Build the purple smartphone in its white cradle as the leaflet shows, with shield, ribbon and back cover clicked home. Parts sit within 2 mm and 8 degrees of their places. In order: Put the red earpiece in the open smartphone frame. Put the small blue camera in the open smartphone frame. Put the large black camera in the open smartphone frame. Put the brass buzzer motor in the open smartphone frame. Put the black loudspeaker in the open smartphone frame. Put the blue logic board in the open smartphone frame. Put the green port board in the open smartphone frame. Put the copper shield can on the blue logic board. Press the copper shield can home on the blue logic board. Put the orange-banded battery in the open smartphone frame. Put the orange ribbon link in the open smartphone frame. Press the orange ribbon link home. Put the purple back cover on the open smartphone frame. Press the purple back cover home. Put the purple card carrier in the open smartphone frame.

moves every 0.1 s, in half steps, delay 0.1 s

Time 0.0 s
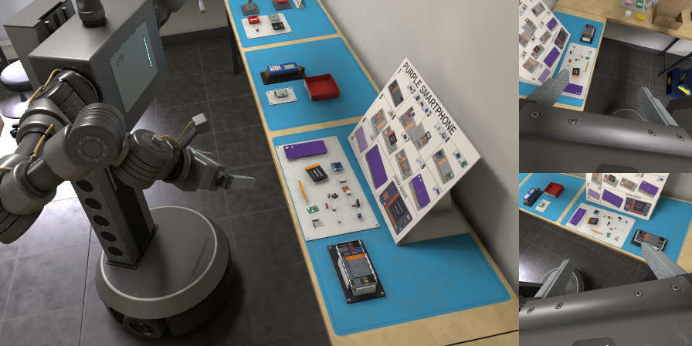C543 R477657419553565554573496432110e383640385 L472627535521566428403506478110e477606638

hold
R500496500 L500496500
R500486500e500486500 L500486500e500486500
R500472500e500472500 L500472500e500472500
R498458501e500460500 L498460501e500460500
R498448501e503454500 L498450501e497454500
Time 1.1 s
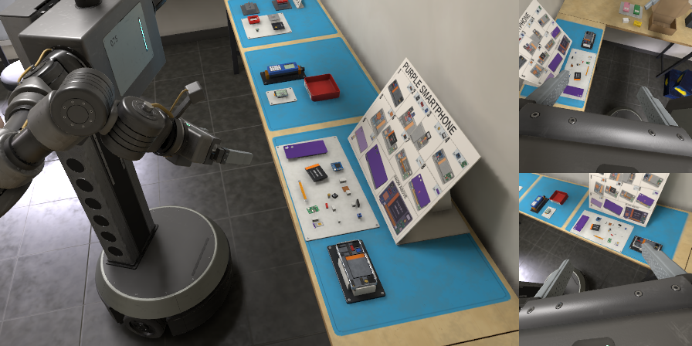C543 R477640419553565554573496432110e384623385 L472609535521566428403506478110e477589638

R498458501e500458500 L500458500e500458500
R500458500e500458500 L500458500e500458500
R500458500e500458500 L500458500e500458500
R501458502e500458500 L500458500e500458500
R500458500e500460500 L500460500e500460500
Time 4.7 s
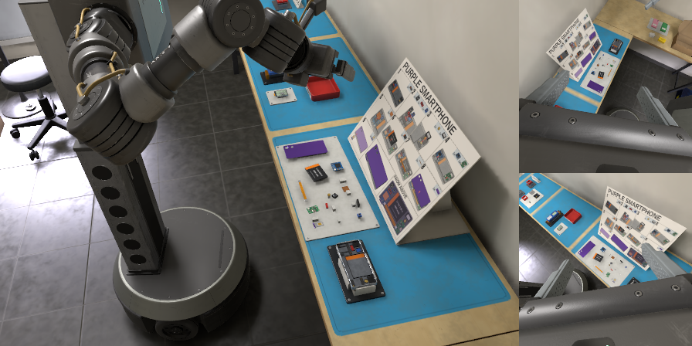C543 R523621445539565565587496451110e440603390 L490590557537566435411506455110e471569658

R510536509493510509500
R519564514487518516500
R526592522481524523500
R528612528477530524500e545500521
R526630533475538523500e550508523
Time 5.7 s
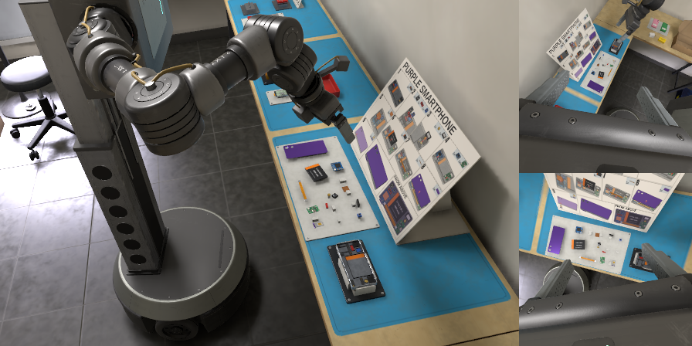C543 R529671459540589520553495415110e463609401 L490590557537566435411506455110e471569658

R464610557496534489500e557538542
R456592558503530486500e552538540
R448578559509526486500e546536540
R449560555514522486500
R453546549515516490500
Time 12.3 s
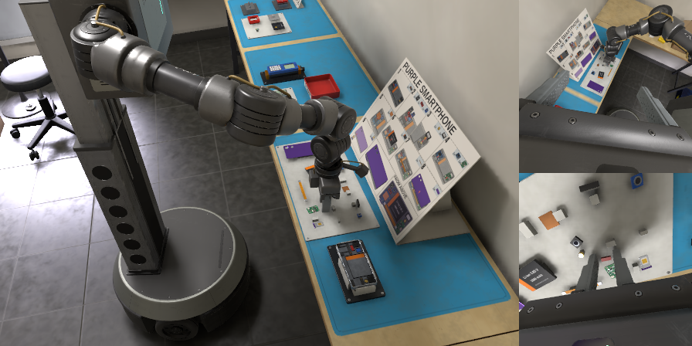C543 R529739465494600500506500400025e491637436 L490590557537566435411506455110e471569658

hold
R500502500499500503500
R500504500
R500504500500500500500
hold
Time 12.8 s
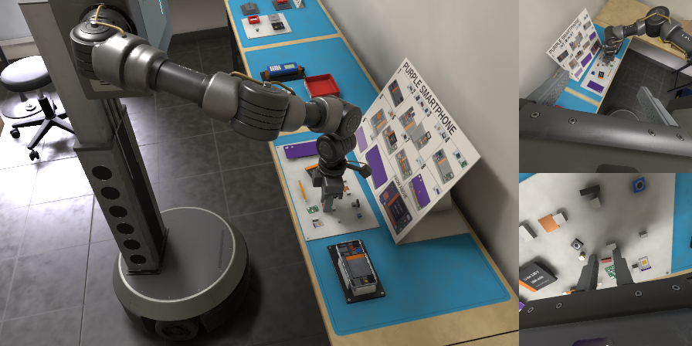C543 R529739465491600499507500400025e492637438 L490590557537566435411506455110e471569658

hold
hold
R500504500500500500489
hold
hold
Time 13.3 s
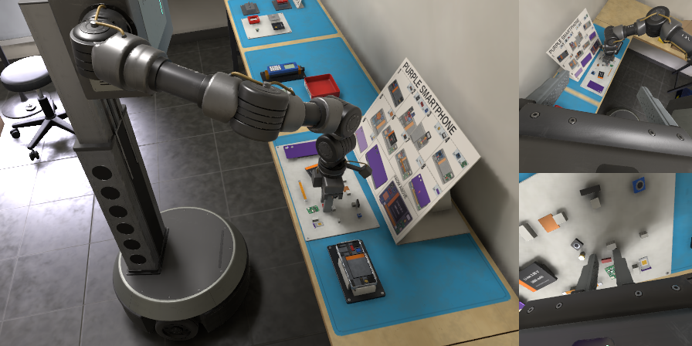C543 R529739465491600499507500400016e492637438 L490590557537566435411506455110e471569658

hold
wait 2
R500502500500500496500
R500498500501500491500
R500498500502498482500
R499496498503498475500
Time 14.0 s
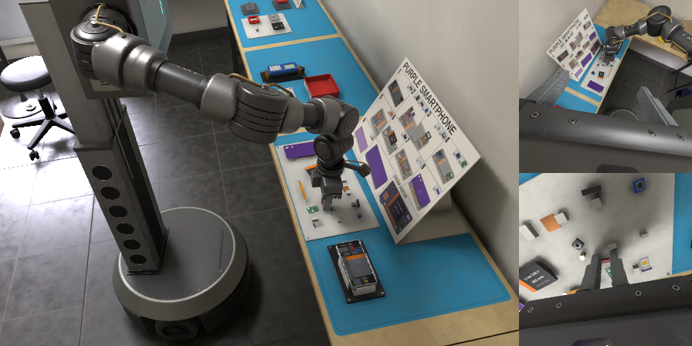C543 R529739465498600500507500400016e490636434 L491590557537566435411506455110e470569658

R500496500505498468500
R500494500506496465500
R500496500507496463500
R501496502507496463500
R499496503504498462500
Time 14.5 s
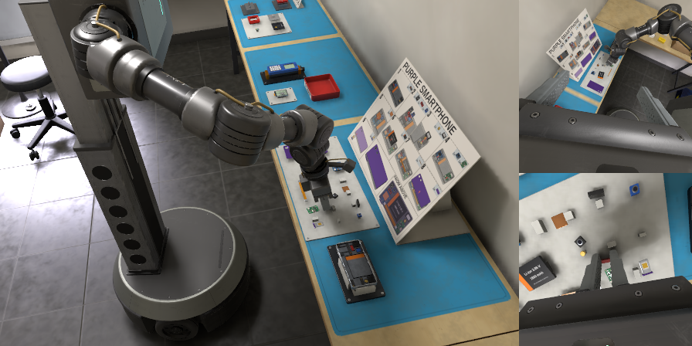C543 R529738465527596504511502401016e480638419 L490590557537566435411506455110e471569658

R499496503504496462500e456514455
R498496501507496463500
R497498499507496463500
R498498501506496461500
R500498500504496462500
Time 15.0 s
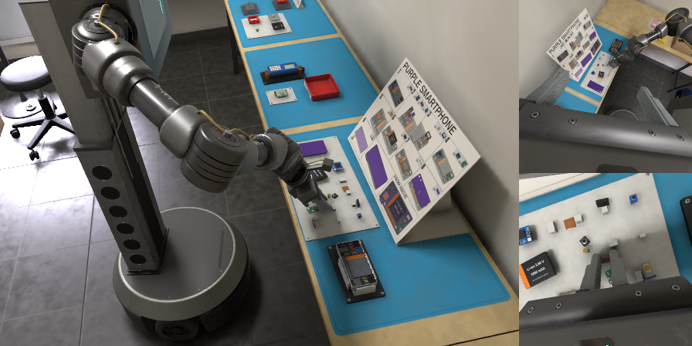C543 R529737466556582510514502401016e468643409 L490590557537566435411506455110e471569658

R498498501505498464500
R498498501507498463500
R498498501506496461500
R499500496504496462500
R499500498503496464500
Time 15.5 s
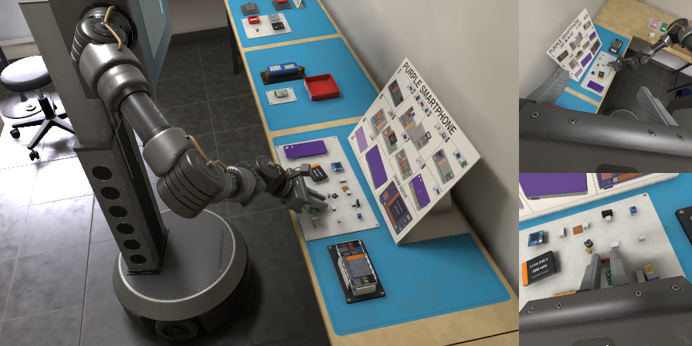C543 R529736465579560514517501401016e458655405 L490590557537566435411506455110e471569658

R498498501505496468500e487548516
R501498502503498475500
R501498502502498482500
hold
hold
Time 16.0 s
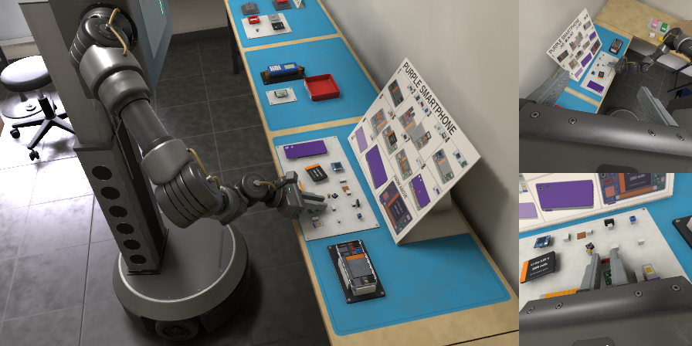C543 R528736465588545517519500402016e456663408 L490590557537566435411506455110e471569658

hold
R498502501501500497500
R498504501
R498506501
R501502502500500500508
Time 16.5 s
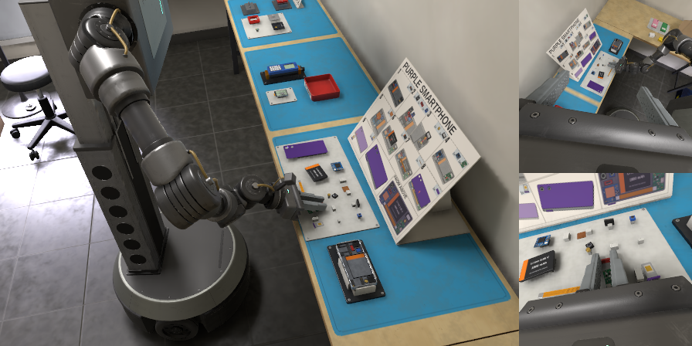C543 R528737465589543517519500402016e455664408 L490590557537566435411506455110e471569658

hold
hold
R500500500
hold
R500498500500500504500
R500496500497500510500
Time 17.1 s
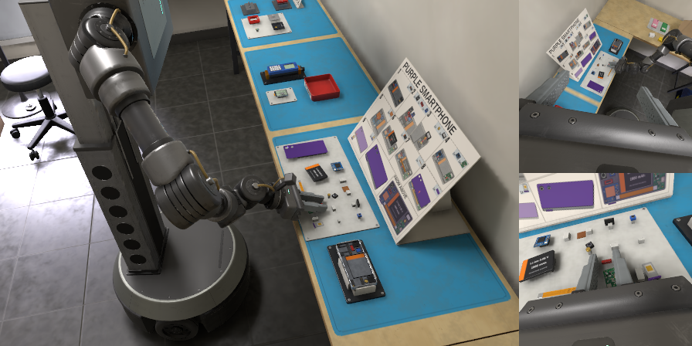C543 R528737466588544517518500402024e456663408 L490590557537566435411506455110e471569658

R503496501497500519500
R503498501495500526500
R503498501494500533500
R501500502493500537500
R500500500494500539500
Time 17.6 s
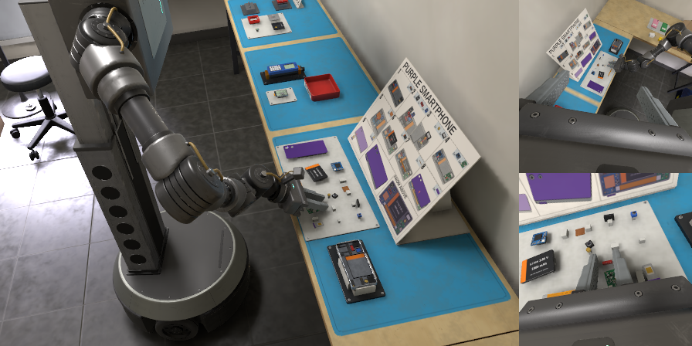C543 R529736466578561515519500402024e460652405 L490590557537566435411506455110e471569658

R500502500492500540500
R501502497492498540500e552446523
R501502497492500540500
R500502500492500540500
R500502500492500540500
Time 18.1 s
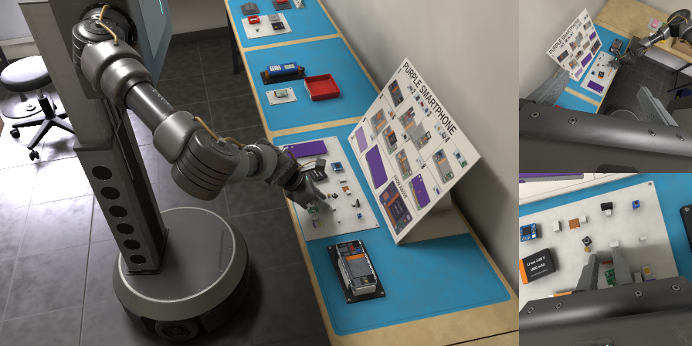C543 R529737466554584510519500402024e471640410 L490590557537566435411506455110e471569658

R500504500492500540500
R500504500492500540500
R500504500492500540500
R498502501492500540500
R498502501491500538500
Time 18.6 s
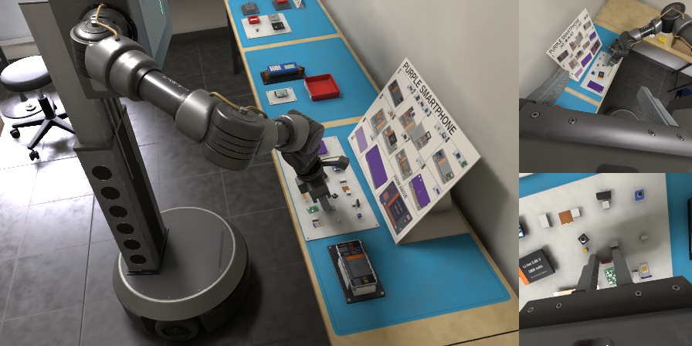C543 R529737465523597505519500402024e483635423 L490590557537566435411506455110e471569658

R498502501494500533500
R500502500494500524500
R500500500495500515500
R500500500498500507500
hold
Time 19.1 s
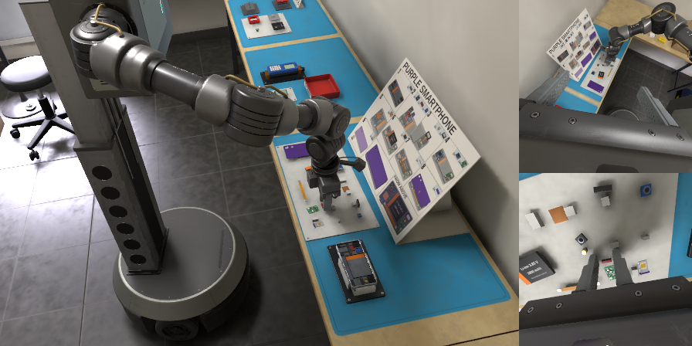C543 R529738466501600500518500402024e490635433 L490590557537566435411506455110e471569658

R498500501
hold
hold
R500502500
R500506500
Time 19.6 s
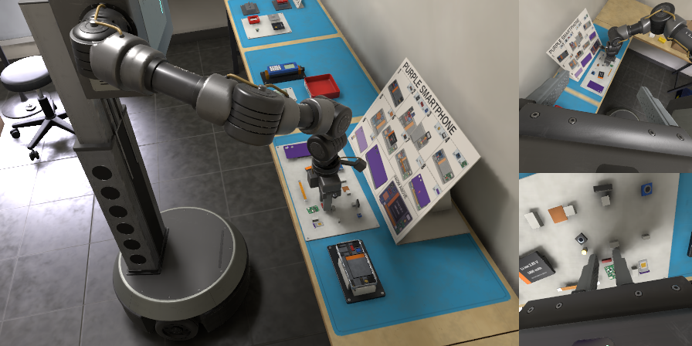C543 R529738466501600500518500402024e490635432 L490590557537566435411506455110e471569658

R498506501499500503500
R498504501
R500502500
hold
hold
R500500500500500500490
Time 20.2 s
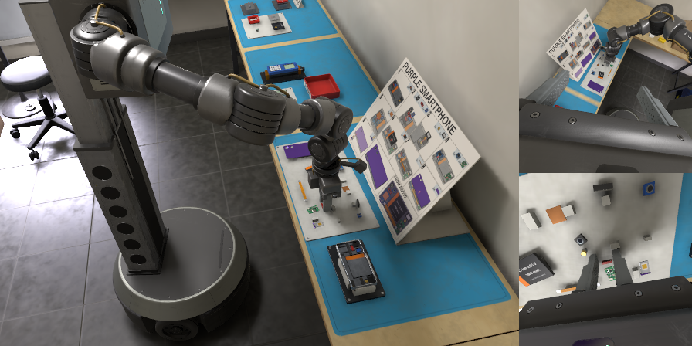C543 R529739466499600500518500402024e490635434 L490590557537566435411506455110e471569658

hold
hold
hold
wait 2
R500496500500500496500
R500494500503500490500
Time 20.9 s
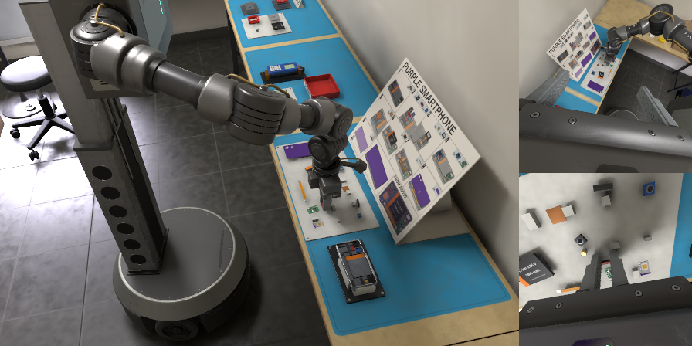C543 R529739466500600500518500402016e490635433 L490590557537566435411506455110e471569658

R499494498503500481500
R500496500505498474500
R500496500506498467500
R500496500507500463500
R500496500509500462500
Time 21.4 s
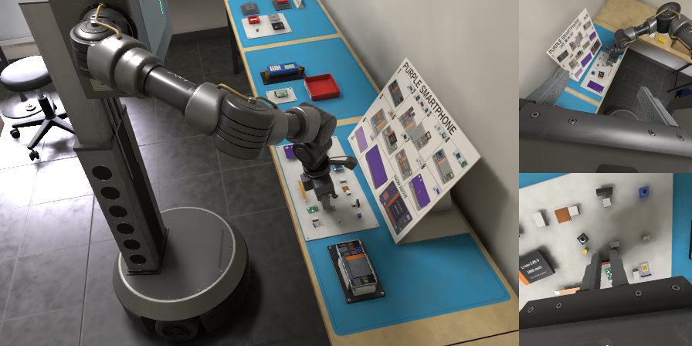C543 R529738466523597504519499402016e482636421 L490590557537566435411506455110e471569658

R500496500509500462500
R500498500509500462500
R500498500509500462500e453522458
R500498500507500463500
R498498501507500463500
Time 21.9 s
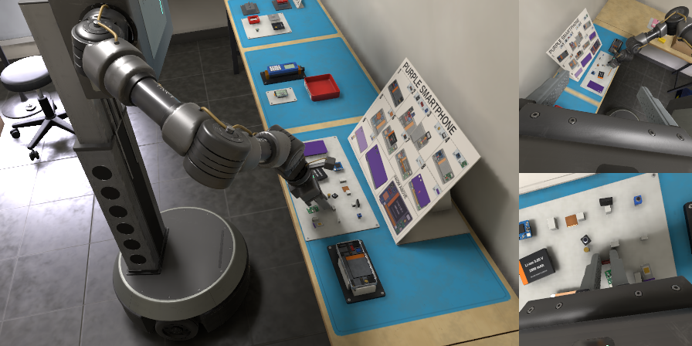C543 R529737466553584510519500402016e471641410 L490590557537566435411506455110e471569658

R498498501509500462500
R500498500509500462500
R499498498508500465500
R499498498506500467500
R500498500505500474500
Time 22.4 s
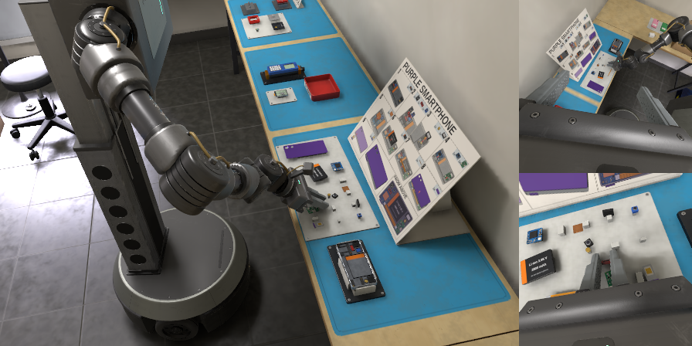C543 R529736466576564514518500402016e460652405 L490590557537566435411506455110e471569658

R501498502502498484500
R501500502501498491500
R500500500
hold
hold
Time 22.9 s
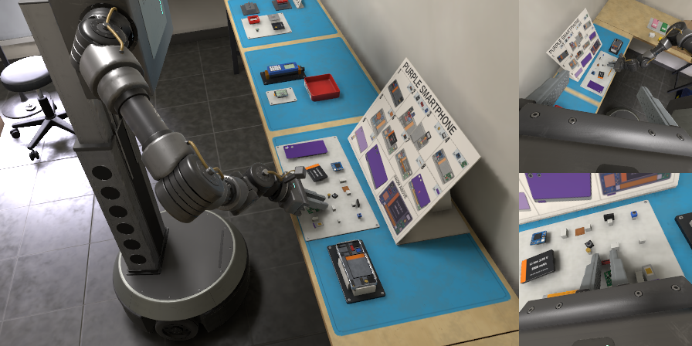C543 R529736466580557516519500402016e458656405 L490590557537566435411506455110e471569658

hold
R500502500
R500504500502502499500
R500504500
R500502500500500500508
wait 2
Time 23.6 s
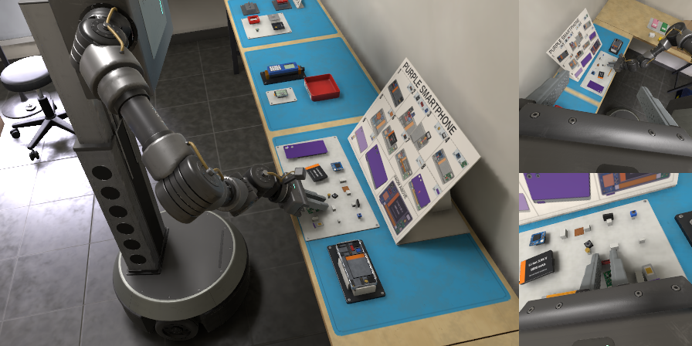C543 R529737466581557515519500402017e458656406 L490590557537566435411506455110e471569658

hold
hold
R500498500499500503500
R500496500498500507500
R500494500499500513500
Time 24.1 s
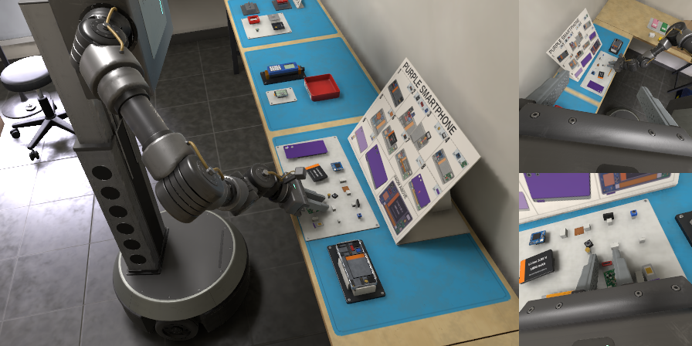C543 R529736466579559515519500402024e458655405 L490590557537566435411506455110e471569658

R500496500497500519500
R500498500495500521500
R501498502495500521500
R498498501496500517500
R498498501498500512500
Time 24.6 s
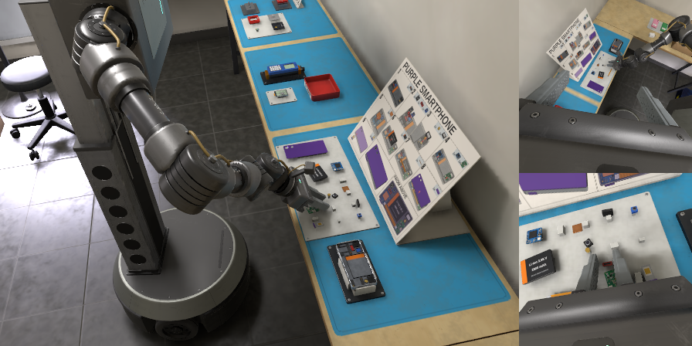C543 R529736466569571513519500402024e462648405 L490590557537566435411506455110e471569658

hold
R500500500
hold
hold
R500488500
R500476500500504500490
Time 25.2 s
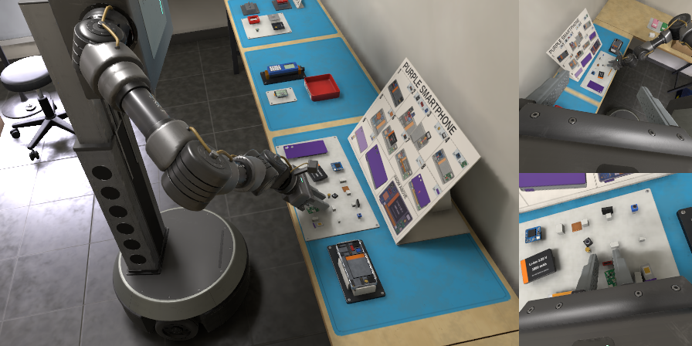C543 R529735466567573513519500402024e463647405 L490590557537566435411506455110e471569658

R500470500500512500500e508480499
R500474500500522500500
R499480498499530503500
R499486498499536503500
R501490497500538500500
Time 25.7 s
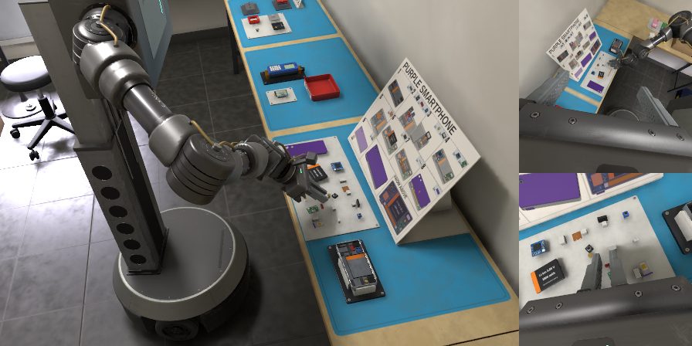C543 R529729465568574499499500400014e467644407 L490590557537566435411506455110e471569658

R499494498500540500500
R499496498498540501500
R499494498498540501500
R499498498500538500500e543546577
R499500503500536500500e576496595
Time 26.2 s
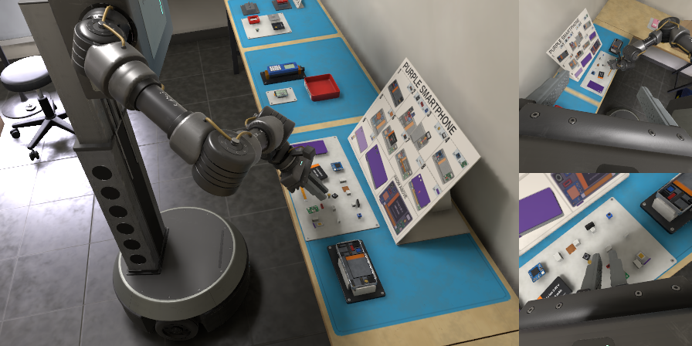C543 R528728465564573477466501406014e476653421 L490590557537566435411506455110e471569658

R499502503501536502500e603432620
R502496495498538501500e604402633
R502494488496540501500e579414624
R499496492496540501500e554442610
R497498493496540501500e537460595
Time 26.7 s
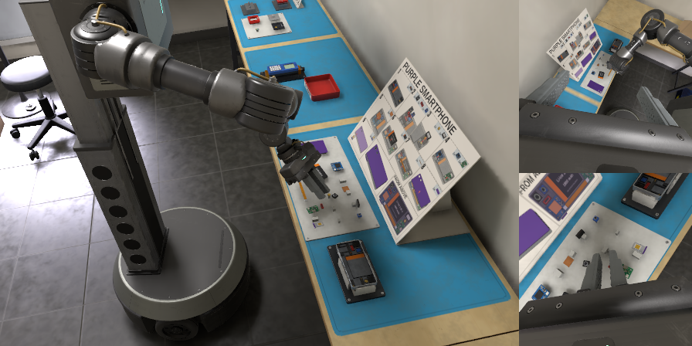C543 R529727465554573459439501421014e496636449 L491590557537566435411506455110e471569658

R497500493498542501500e526472582
R496500495500542500500e518480566
R497500499501540502500e511488556
R498500501499538503500e508492548
R497502499498538501500e506494549
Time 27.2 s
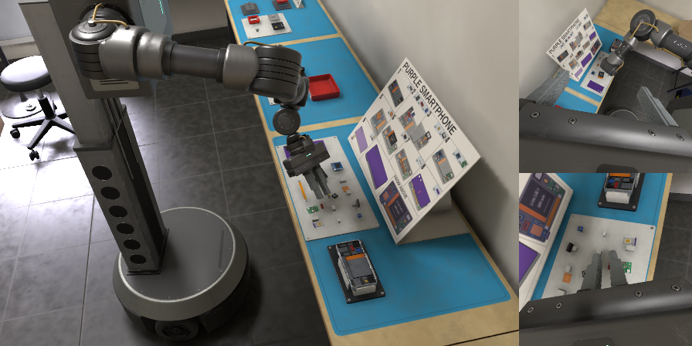C543 R528727464536573442415500447014e501631465 L490590557537566435411506455110e471569658

R495504498500538500500e505494545
R495504498500540500500e503496546
R496508500501536502500e502498544
R498510501500530500500e501502540
R500512500500520500500e500508526
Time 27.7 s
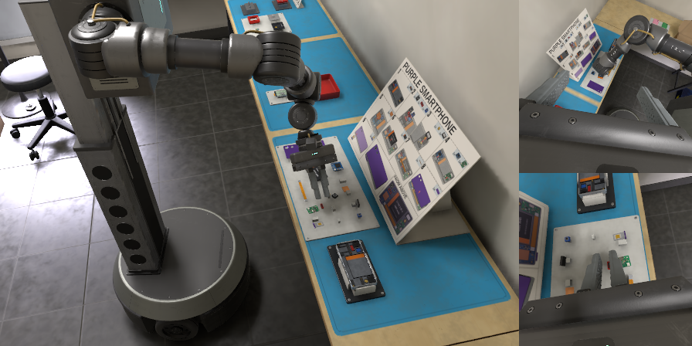C543 R527729463516573434403500477014e502631477 L490590557537566435411506455110e471569658

R500514500500510500500e498514512
R499514498e498510507
Re500506504
R500500500500500500500
hold
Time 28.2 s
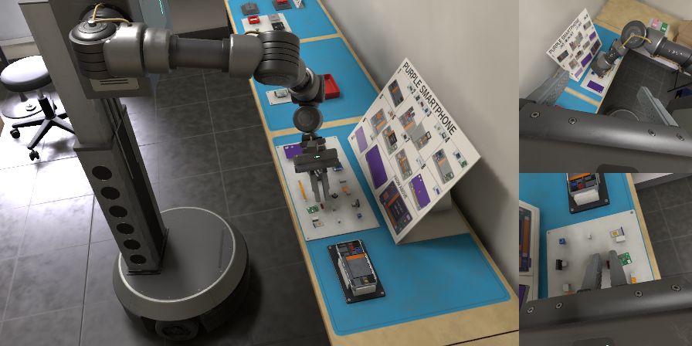C543 R527731463513573433402500481014e501633479 L490590557537566435411506455110e471569658

hold
R500506500
R500514500
R500518500
R500520500
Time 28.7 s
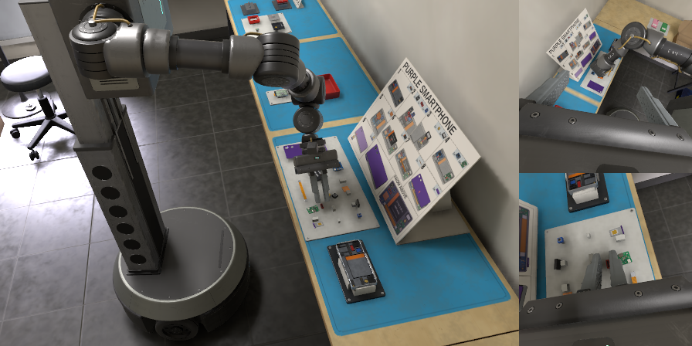C543 R527733463513573433402500481014e501635479 L490590557537566435411506455110e471569658

R500518500
R498514501
R500508500
hold
R500502500
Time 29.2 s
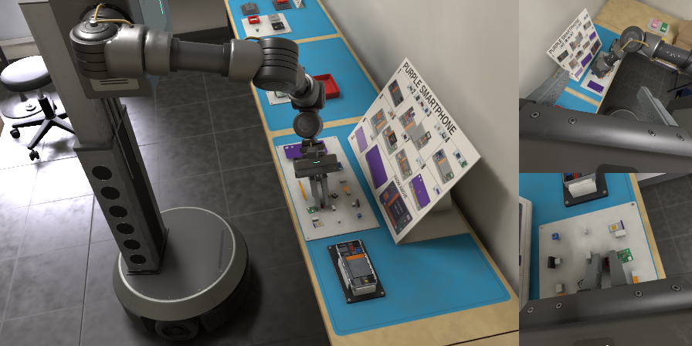C543 R527737463513573433402500481014e501637480 L490590557537566435411506455110e471569658

hold
R500500500500500500493
hold
hold
hold
hold
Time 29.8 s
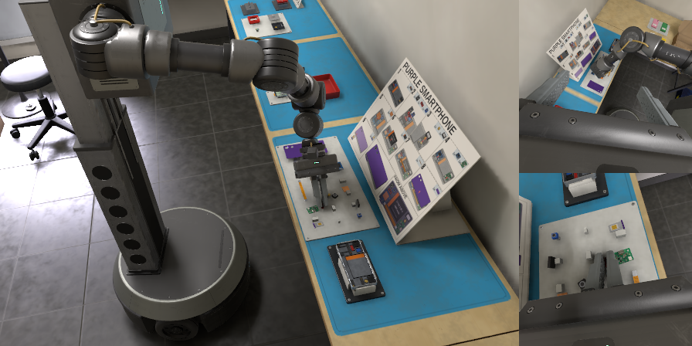C543 R527737463513573433402500481006e501638480 L490590557537566435411506455110e471569658

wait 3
R497488499
R499476496
R507460484
R513454467
R523460439
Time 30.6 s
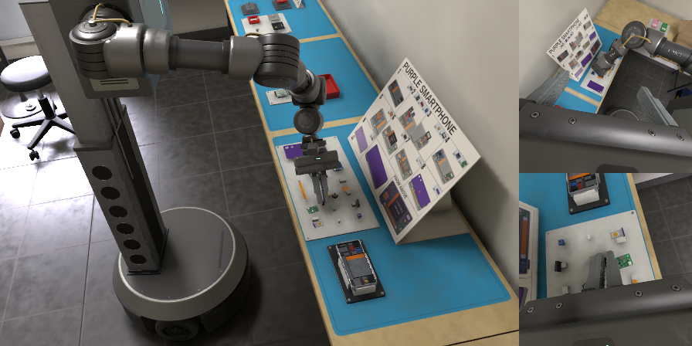C543 R528730460513573433402500481006e502631476 L490590557537566435411506455110e471569658

R530474417
R535484404
R536490402
R537490404e489498433
R536492406e484510427
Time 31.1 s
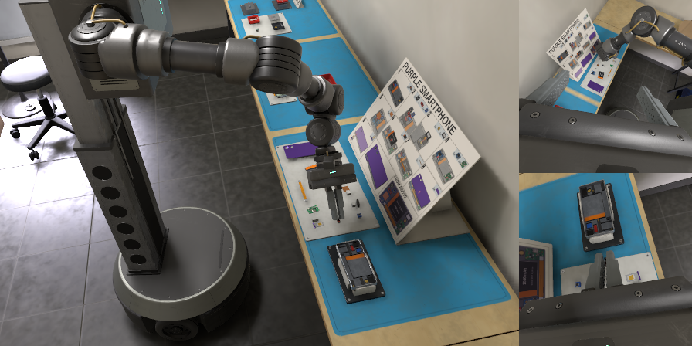C543 R537725438513573433402500481006e500627460 L490590557537566435411506455110e471569658

R530500417e484520438
R523510437e483526453
R513514463
R505516485
R502512499
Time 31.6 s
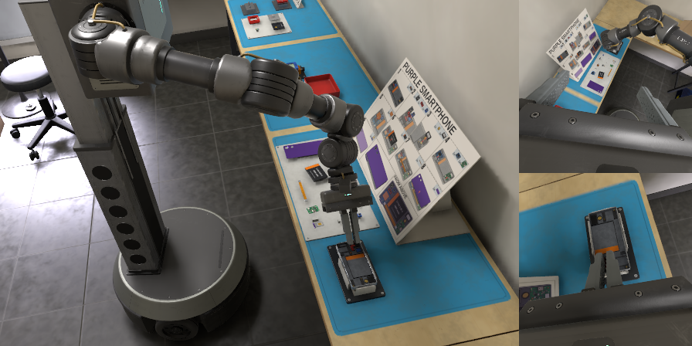C543 R542728424513573433402500481006e497633450 L490590557537566435411506455110e471569658

hold
hold
hold
hold
R498504501
